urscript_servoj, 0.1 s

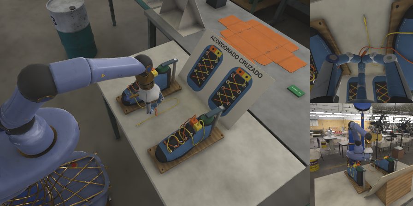R joints 53 37 55 96 -39 59 -36, 550 -139 116, 12 -7 -99, 64 76 2, 0, tips 0 -10 133, 9 5 132, -3 3 133. Torso joints 459. Base. Camera 282 -612 856, 31 53 -79, 86 -51 0
servoj([0.9319, 0.6485, 0.9596, 1.6715, -0.6868, 1.0269, -0.6288])
rq_move(254)
set_thumb([0.000, -0.010, 0.133])
set_index([0.009, 0.005, 0.132])
set_middle([-0.003, 0.003, 0.133])
set_torso([0.459])
set_base([0.000, 0.000, 0.0000])

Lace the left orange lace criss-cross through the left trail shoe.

servoj([0.8887, 0.4902, 0.9433, 1.7444, -0.6435, 0.9366, -0.3001])
rq_move(255)
set_thumb([0.000, -0.007, 0.131])
set_index([0.005, 0.003, 0.130])
set_middle([0.000, 0.000, 0.130])
